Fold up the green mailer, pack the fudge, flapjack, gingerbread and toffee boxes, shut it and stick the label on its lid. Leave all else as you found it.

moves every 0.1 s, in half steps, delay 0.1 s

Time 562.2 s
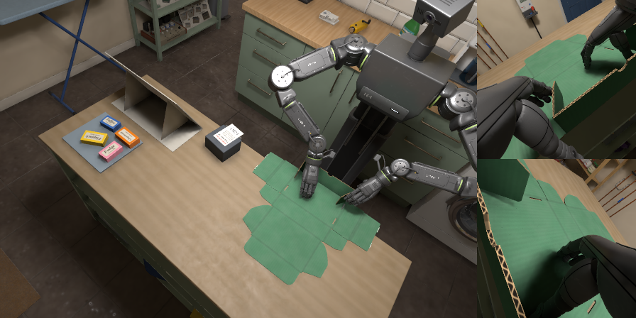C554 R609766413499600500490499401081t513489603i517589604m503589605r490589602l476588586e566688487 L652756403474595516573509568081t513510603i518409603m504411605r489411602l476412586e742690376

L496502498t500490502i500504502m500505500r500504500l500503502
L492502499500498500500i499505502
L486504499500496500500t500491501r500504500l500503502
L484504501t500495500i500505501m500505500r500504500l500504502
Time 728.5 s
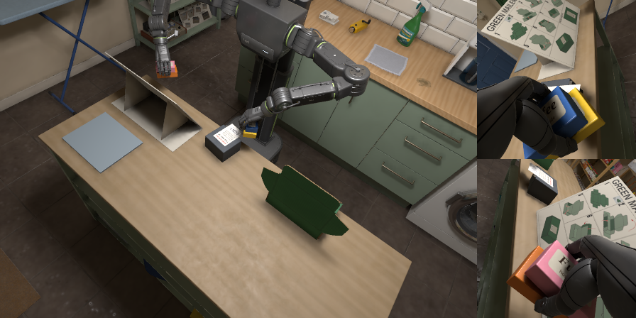C554 R451735539500600500528500404049t513506604i517567606m504568605r489568602l477574592e450678634 L549736463500600500600500494050t513493605i518430605m503430605r490429602l477434592e642676476

B504572499
B505573499
B505574499
B505573499
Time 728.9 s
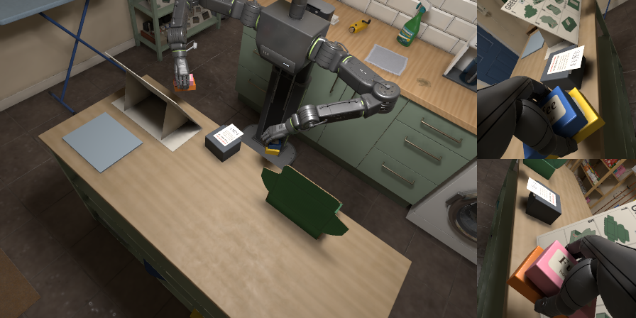C554 R474735519500600500528500404049t513506604i517567606m504568605r489568602l477574592e473678613 L572736442500600500600500494050t513493605i518430605m503430605r490429602l477434592e665676454

B504573499
B504572499
B504571499
B504570499
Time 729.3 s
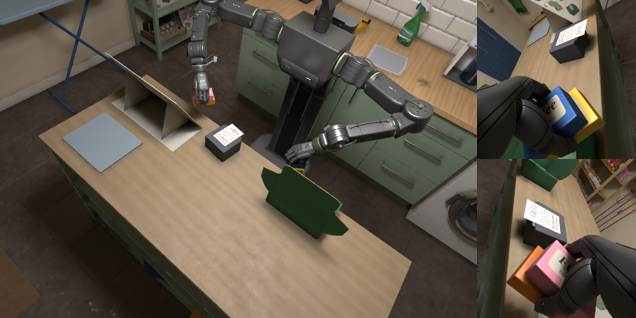C554 R497735498499600500528500404049t513506604i517567606m504568605r489568602l477574592e497678593 L595736421500600500600500494050t513493605i518430605m503430605r490429602l477434592e688676433

B504568499
B504566499
B504564499
B504561499
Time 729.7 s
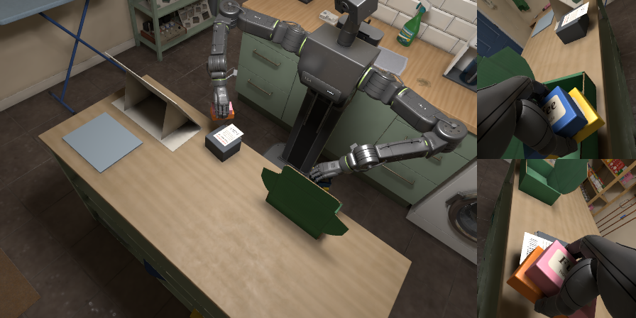C554 R518735479499600500527500404049t513506604i517567606m504568605r489568602l477574592e518678573 L615736402500600500600500493050t513493605i518430605m503430605r490429602l477434592e709676414

B504557499
B503554499
B503551499
B503547499
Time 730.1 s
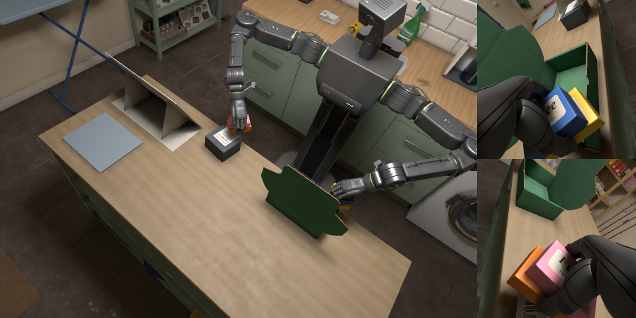C554 R536735463499600500527500404049t513506604i517567606m504568605r489568602l477574592e536678558 L633736386500600500600500493050t513493605i518430605m503430605r490429602l477434592e726676398

B503543499
B502538500
B502534500
B502529500
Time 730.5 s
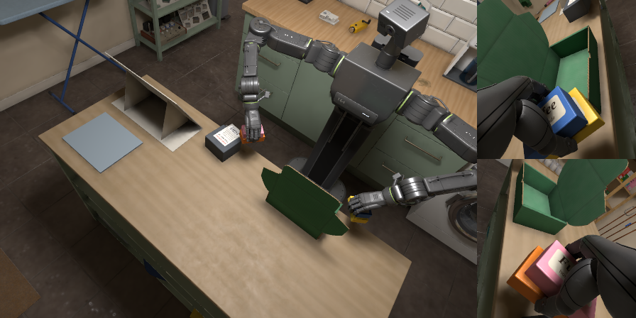C554 R548735452499600500527500404049t513506604i517567606m504568605r489568602l477574592e548678546 L645736374500600500600500493050t513493605i518430605m503430605r490429602l477434592e739676386

B502524499
B501519500
B501515500
B500510500
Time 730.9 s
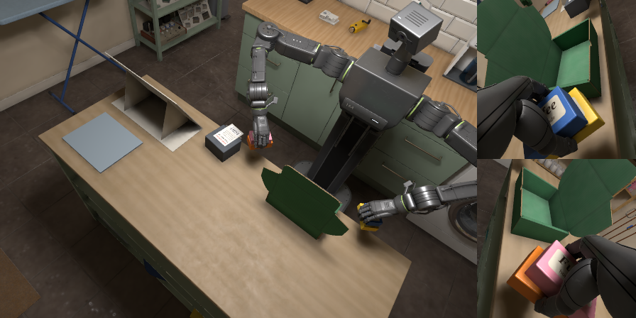C554 R555735446499600500527500404049t513506604i517567606m504568605r489568602l477574592e555678541 L651736368500600500600500493050t513493605i518430605m503430605r490429602l477434592e745676380

hold
hold
hold
hold
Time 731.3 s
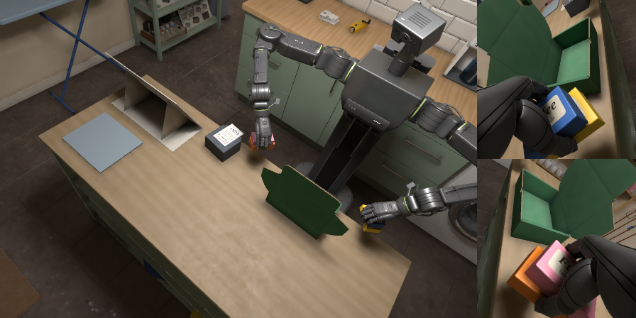C554 R555735446500600500527500404049t513506604i517567606m504568605r489568602l477574592e556678540 L652736368500600500600500493050t513493605i518430605m503430605r490429602l477434592e746676379

hold
hold
hold
hold
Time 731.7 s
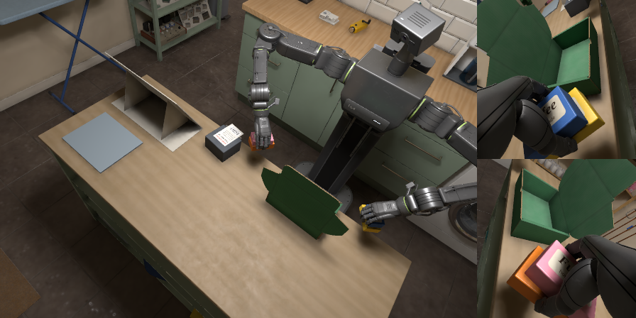C554 R555735446500600500527500404049t513506604i517567606m504568605r489568602l477574592e556678540 L652736368500600500600500493050t513493605i518430605m503430605r490429602l477434592e746676379

hold
R525498470500486500500
R549500438500472500500
R570500409500460500500
R576500400500456500500
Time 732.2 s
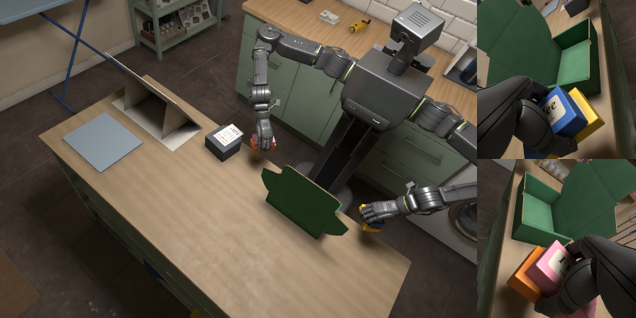C554 R559736440500600500535500406049t513506604i517567606m504568605r489568602l477574592e553676531 L652736368500600500600500493050t513493605i518430605m503430605r490429602l477434592e746675379

R581500398498454500500e486486370
R581500398498454500500
R580498400498454500500 Lm501506500r499503500
R578500400498454500500
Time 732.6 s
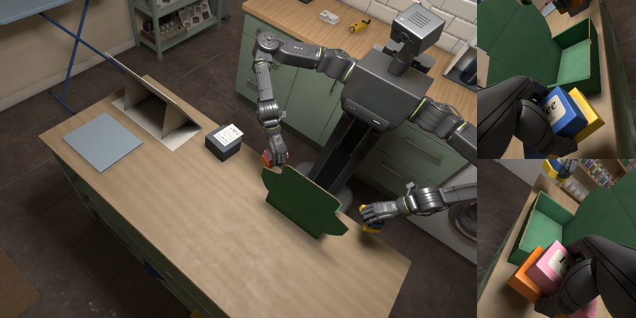C554 R571736423500600500558501418049t513506604i517567606m504568605r489568602l477574592e551675510 L652736368500600500600500493050t513493605i518430605m503430605r490429602l477434592e746676379

R574506408498460500500
R569512415498468500500e523516388
R562518427498478500500e526514400
R555520436498484500500
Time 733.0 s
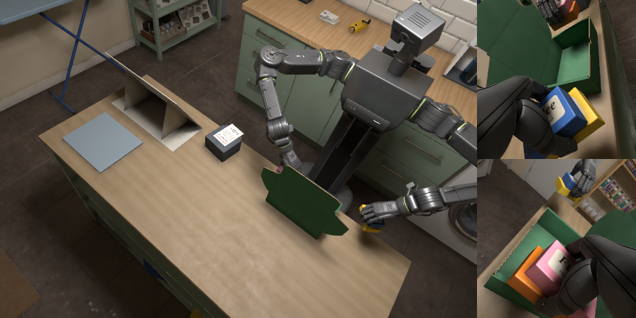C554 R583738408500600501574500433049t513506604i517567606m504568605r489568602l477574592e554677492 L652736368500600500600500493050t513492605i518430605m504430606r489429602l477434592e746676380

R538516457
R522508478
hold
hold
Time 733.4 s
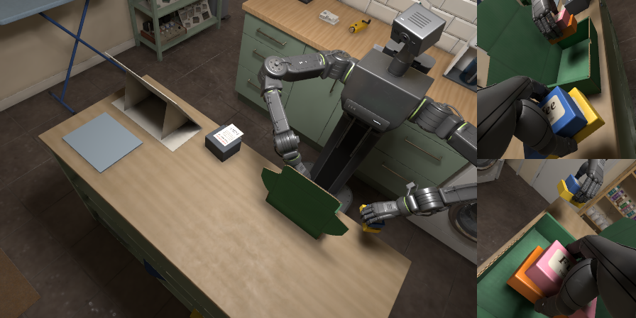C554 R588740401500600500577500437049t513506604i517567606m504568605r489568602l477574592e556679485 L652736368500600500600500493050t513492605i518430605m504430606r489429602l477434592e746676380

hold
hold
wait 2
R498496504 L498496504
R496494504 L496494506
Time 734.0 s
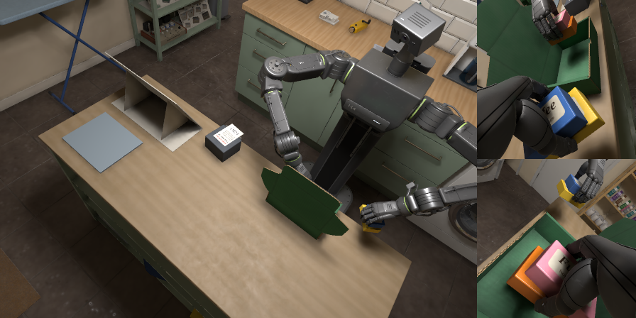C554 R589740401500600500577500437049t513506604i517567606m504568605r489568602l477574592e556679485 L652736368500600500600500493050t513492605i518430605m504430606r489429602l477434592e746676380

hold
hold
hold
hold
R500518504
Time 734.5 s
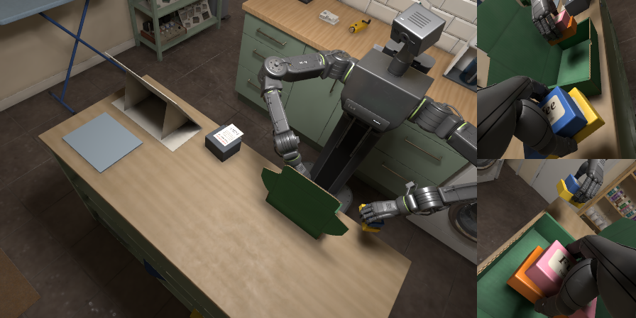C554 R588740401500600500577500437049t513506604i517567606m504568605r489568602l477574592e556679485 L651736368500600500600500493050t513492605i518430605m504430606r489429602l477434592e746675379

R500538504
R502558504
R502570504
R502574504e507540485
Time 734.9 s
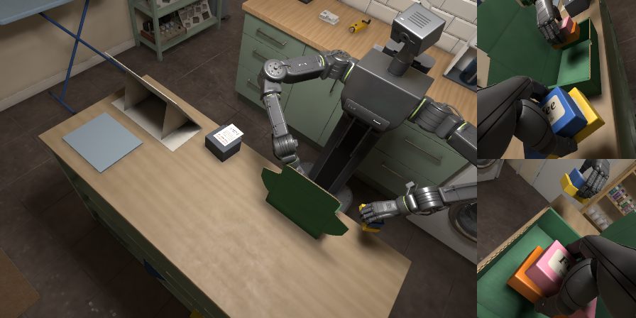C554 R588748401500600500577500437049t513506604i517567606m504568605r489568602l477574592e556683484 L651736368500600500600500493050t513492605i518430605m504430606r489429602l477434592e745675379

R500576504e507540489
R500564504e507536489
R502552504e507532489 L500498504
R500536502
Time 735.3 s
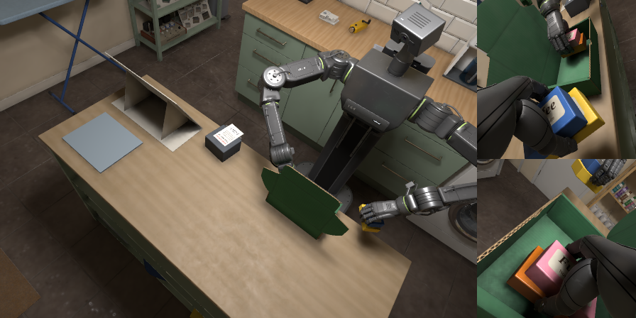C554 R588759401500600500577500437049t513506604i517567606m504568605r489568602l477574592e557689482 L651736368500600500600500493050t513492605i518430605m504430606r489429602l477434592e746676379

R502528502 Lm499507499r501503500
hold
hold
R500500504t499522497i500488498r500498500
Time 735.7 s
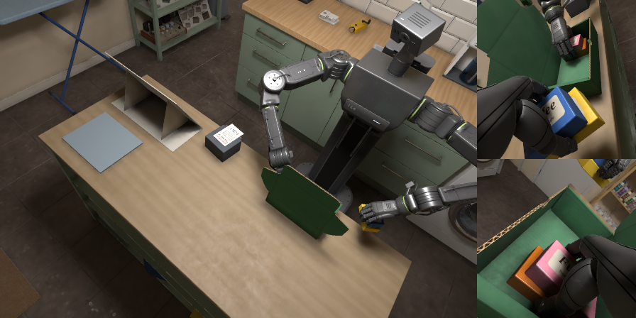C554 R588763401500600500577500437049t513506604i517567606m504568605r489568602l477574592e558691482 L651736368500600500600500493050t513492605i518430605m502430606r490429602l477434592e745675379

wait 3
Rt500517499i500491499m500495499
R500496502t500506500i500497500m500498500r500499500
R500494502t500499500i500501500m500501500r500501500
R500490502t500499500i500501500r500502500l500501500
R500474502t500499500i500502500m500502500r500502500l500502499
R502456504t500498500i500502500m500502500r500503500l500503499 L496498504500502500500
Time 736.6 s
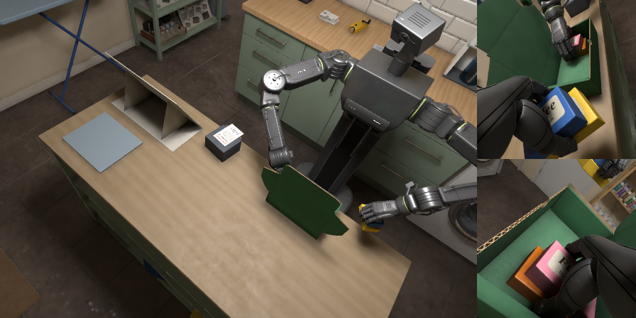C554 R588762401500600500577500437053t513503604i517569606m504569605r489569602l477574592e558690482 L651736368500600500600500493050t513492605i518430605m502430606r490429602l477434592e745675379

R503426506t500495500i500507500m500507500r500507500l500506498 L467498513500516500500
R501406512500502500500t500491500i500512500m500512500r500512500l499511495e489444517 L436498523500534500500
R483406531498514498500i500512500m500512500r500511500l500509496 L405498532500548500500
R461420555496528496500t500496500r500508500 L386498539498558500500
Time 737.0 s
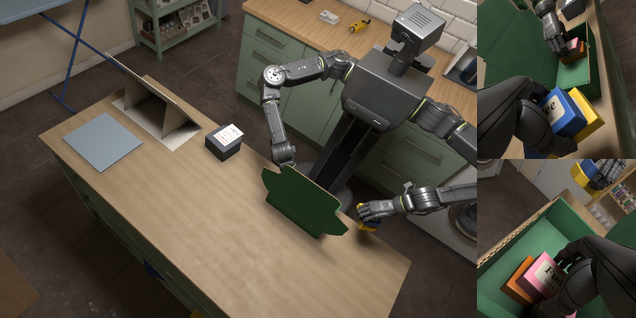C554 R588751402500600499577500436070t513496605i517579606m504578605r489579602l477581589e556683486 L646736370500600501598500482050t513492605i518430605m502430606r490429602l477434592e737674375

R442436578495540494500l500502499 L378500542498560502500
R430448591495548494500t500501500e474462626 L378500546498560502500e356508472
R428454596495552494500e481466633 L388504545500552502500e365516483
R428462598495554494500e491472636 L400510544500540502500e378516492
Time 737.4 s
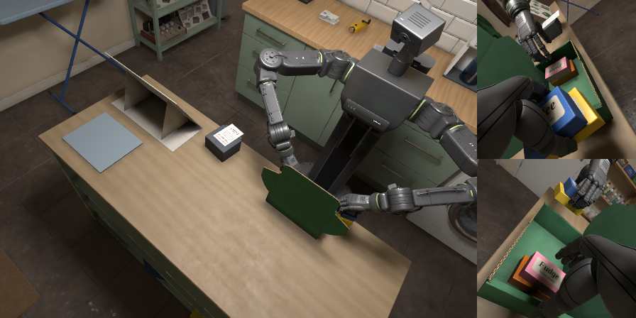C554 R579740413502600496561496421076t513495605i517584606m504584605r489584602l477584588e551676505 L627736376501600500587499451050t513492605i518430605m502430606r490429602l477434592e715675370

R435480605496558496500 L412518541500528502500e392518499
R445498610498560498500 L425522538500520502500
R453512615500562498500 L448516528
R457518611500558498500
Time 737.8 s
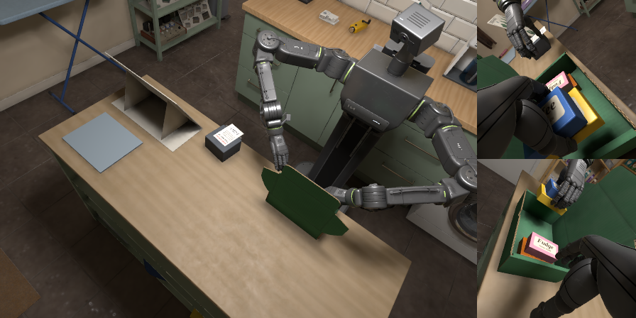C554 R568738430502600493533493406076t513495604i517584606m504584605r489584602l477584588e552675528 L612739382501600500578500438050t513492605i518430605m502430606r490429602l477434592e700678371

R471514580500542500500 L491502507
R486508545500524500500
hold
hold
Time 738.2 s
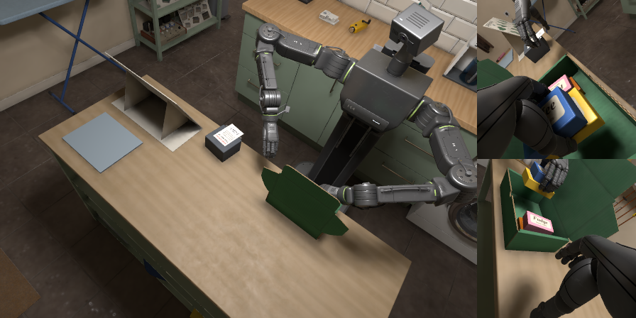C554 R564740442501600492511492401076t513495604i517584606m504584605r489584602l477584588e556678540 L610740384500600500577500437050t513492605i518430605m502430606r490429602l477434592e698678371

hold
hold
hold
hold
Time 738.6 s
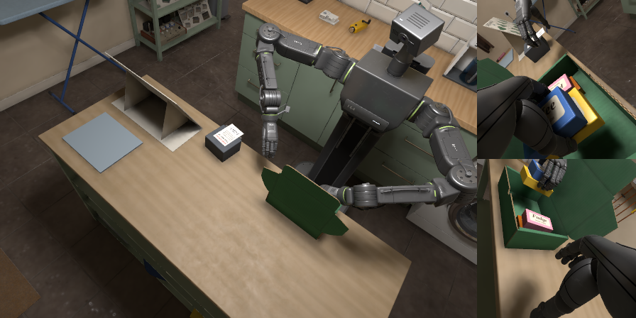C554 R564740442501600493510492401076t513495604i517584606m504584605r489584602l477584588e556678540 L610740384500600500577500437050t513492605i518430605m502430606r490429602l477434592e698678371

R504498502 L504496500
hold
L504496500
hold
L504498500
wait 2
L502516502
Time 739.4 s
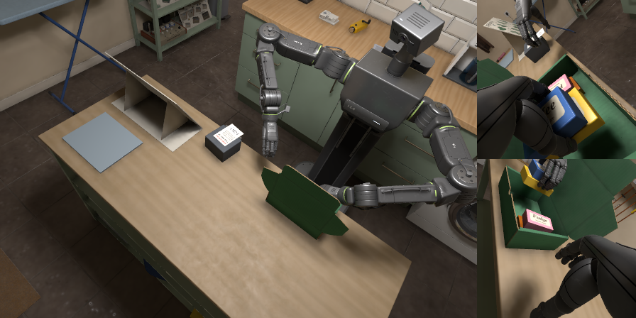C554 R564740442501600493510493401076t513495604i517584606m504584605r489584602l477584588e556678540 L610740383500600500577500437050t513492605i518430605m502430606r490429602l477434592e698678371

L502536502
L502558502
L502570500
L502576500e484540503
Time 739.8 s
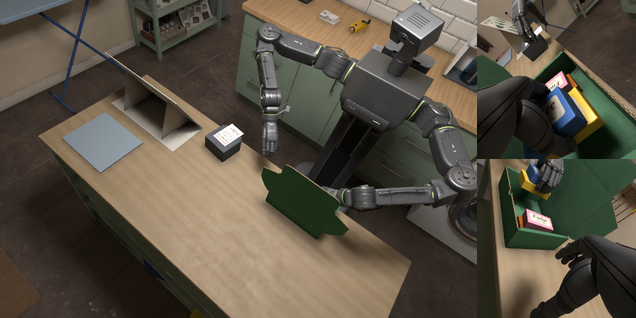C554 R564740442501600493510493401076t513495604i517584606m504584605r489584602l477584588e556678540 L610746384500600500577500437050t513492605i518430605m502430606r490429602l477434592e697683371

Re498504494 L502574500e482538505
L502564502
L504550502
L504538502
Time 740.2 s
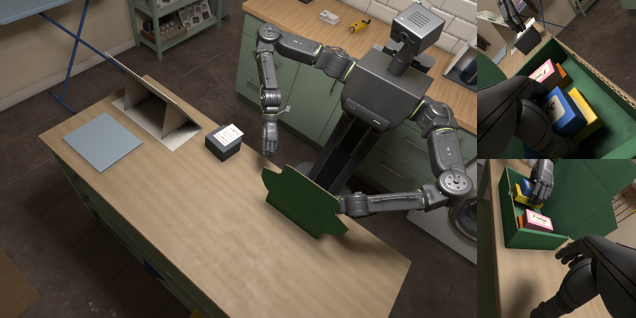C554 R564740442501600493510493401076t513495604i517584606m504584605r489584602l477584588e556678540 L610758383500600500577500437050t513492605i518430605m502430606r490429602l477434592e695688371

L504528500
L502516500t499478496i500512499m501507498
hold
hold
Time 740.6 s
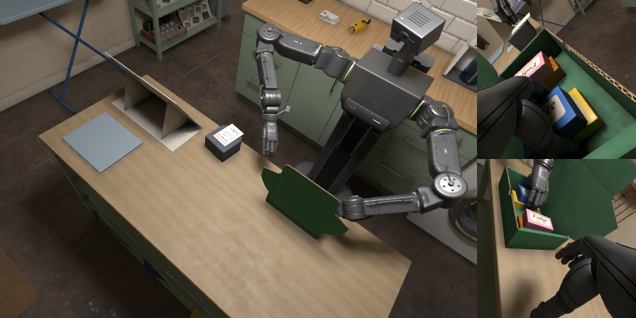C554 R564740442501600493510493401076t513495604i517584606m504584605r489584602l477584588e556678540 L610763383500600500577500437050t512493605i518430605m503430605r490429602l477434592e695690372

hold
hold
hold
R502498498
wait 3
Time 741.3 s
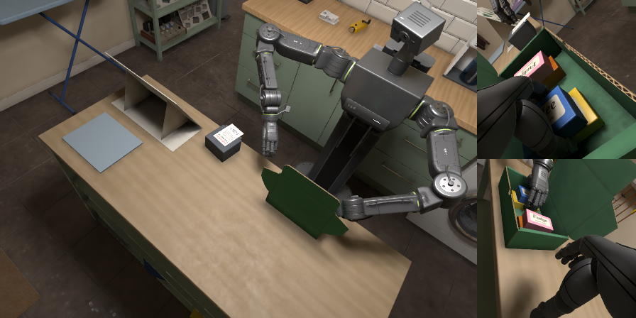C554 R564740442501600493510493401076t513495604i517584606m504584605r489584602l477584588e555678540 L610763383500600500577500437050t512493604i518430605m503430605r490429602l477434592e695690372

R502500500
Le502516500
Le506532502
Le510538503
hold
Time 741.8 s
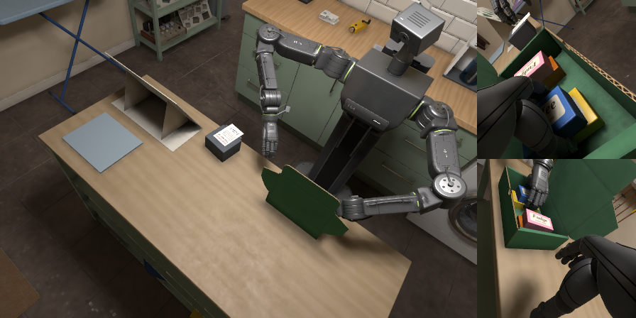C554 R564740442501600493510493401076t513495604i517584606m504584605r489584602l477584588e555679540 L610763383500600500577500437050t512493604i518430605m503430605r490429602l477434592e696694372

hold
hold
Lt500478497
hold
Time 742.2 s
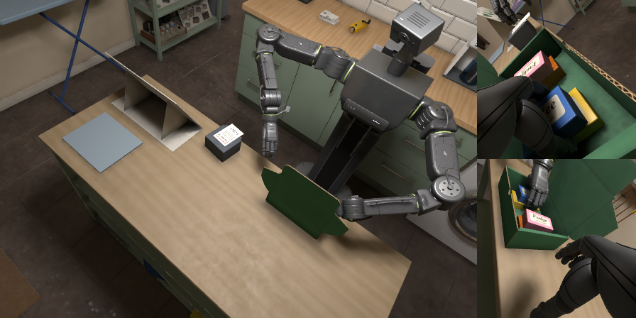C554 R564740442501600493510493401076t513495604i517584606m504584605r489584602l477584588e555679540 L610763383500600500577500437050t512493604i518430605m503430605r490429602l477434592e696695372

hold
Rt500504500i500497500m500496500r500497500l500498501 Lt500486499i500507500m500504500r500502500
Rt500505500i500496500m500495500r500496500l500493503 L502498500t500497500i500502500m500501500r500501500
Rt500505500m500495500r500496500l500497501 L502496500t500501500i500499500m500499500r500499500l500499500
R506498495500498500500t500505500i500497500m500495500r500496500l500498501 L502490500t500501500i500499500m500499500r500498500l500498500
R529496470498488502500i500497500m500496500r500495500l500498501 L504472502t500501500i500498500m500498500r500497500l500497500
R553492442494474503500i500497500 L504450502t500502500i500498500m500497500r500497500l500497500
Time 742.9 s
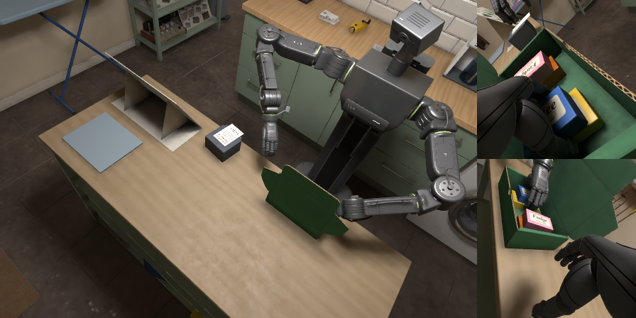C554 R564740441501600493511492401064t513502605i517579606m504577605r489579602l477580590e555679539 L610762383500600500577500437054t513495604i518429605m503428605r490428602l477433592e697695372

R573492420492462503500i500497500r500497500e478476402 L506420504t500507500i500494500m500493500r500493500l500492500
R582492406490456503500t500505500i500499500m500499500 L508398503500498500500t500510500i500489500m500489500r500490500l500488498
R582498404490456503500t500501500l500499500 L518398495504488502500t500508500i500491500m500492500r500492500l500490497
R576508408490462503500t500505500i500499500m500498500 L531412486510474503500l500493497
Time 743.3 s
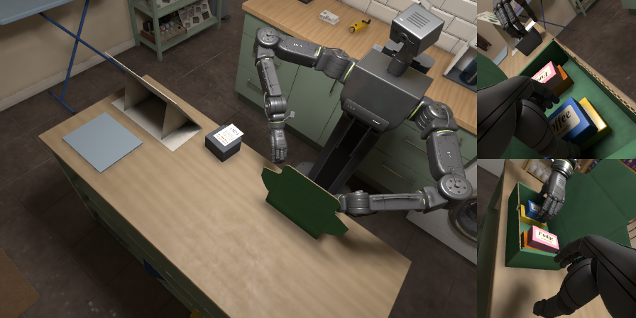C554 R574739429501599489530489405058t513505605i517576606m504575605r489575602l477577591e552675522 L611750384500600500578500437071t512503604i518420605m503420605r490419602l477422591e700688370

R558536424492472503500t500498500m499500500 L540428477514462505500
R539560445 L544434472516458505500t500499500
R523568466m500501500e501528440 L544438472516456505500l499498499
R514562479e502524456 L542438473516456505500
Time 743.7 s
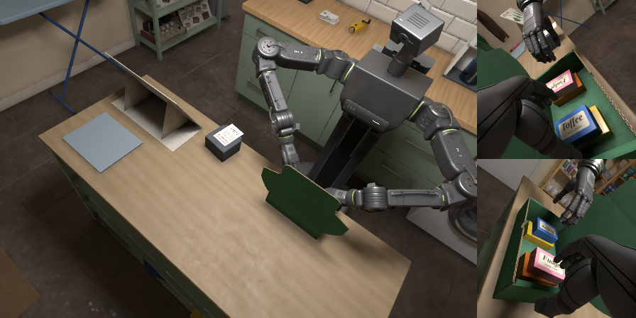C554 R583745416501599486544487411058t513504605i517575606m503575605r489575602l477576591e551678508 L616738380496600506589506454074t513504604i518418605m503418605r490417602l477418589e712683370

R511548489e503520466 L532436481513454507500
R508538495e502516478 L519434488511454509500
R506528498 L511432493511454509500
R504518500 L504428496509454509500
